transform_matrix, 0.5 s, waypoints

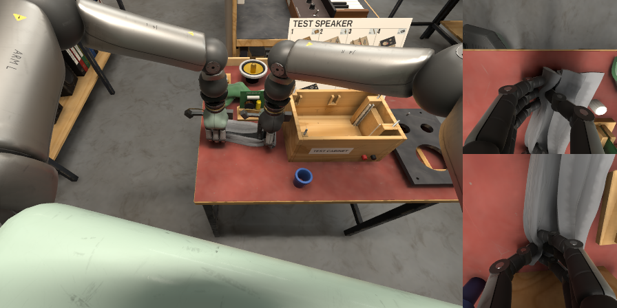R 565 -5 825, 0 0 -100, 98 21 0, 7, tips 0 -13 145, 23 5 147, 0 12 146, -23 2 146. L 537 165 824, 0 1 -100, 99 16 0, 7, tips 0 18 145, 23 -2 146, 0 -8 148, -23 -4 146. Base. Camera 123 17 1403, 52 12 -85, 23 -97 0
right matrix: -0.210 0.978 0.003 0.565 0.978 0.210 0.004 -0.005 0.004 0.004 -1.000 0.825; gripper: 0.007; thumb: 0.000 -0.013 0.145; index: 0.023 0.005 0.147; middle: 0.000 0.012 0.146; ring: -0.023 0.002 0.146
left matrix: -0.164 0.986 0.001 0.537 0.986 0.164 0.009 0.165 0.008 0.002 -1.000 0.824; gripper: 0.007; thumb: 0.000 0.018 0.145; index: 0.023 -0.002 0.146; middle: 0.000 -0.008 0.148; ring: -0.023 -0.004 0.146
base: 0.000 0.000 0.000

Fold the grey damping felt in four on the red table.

right matrix: -0.211 0.978 0.001 0.566 0.978 0.211 0.001 -0.007 0.001 0.001 -1.000 0.869; gripper: 0.000; thumb: 0.000 0.008 0.134; index: 0.023 -0.009 0.141; middle: 0.000 0.000 0.142; ring: -0.023 -0.006 0.142
left matrix: -0.166 0.986 -0.002 0.537 0.986 0.166 0.010 0.166 0.010 0.000 -1.000 0.867; gripper: 0.000; thumb: 0.000 -0.003 0.135; index: 0.023 0.007 0.141; middle: 0.000 0.007 0.141; ring: -0.023 0.006 0.141
base: 0.000 0.000 -0.001
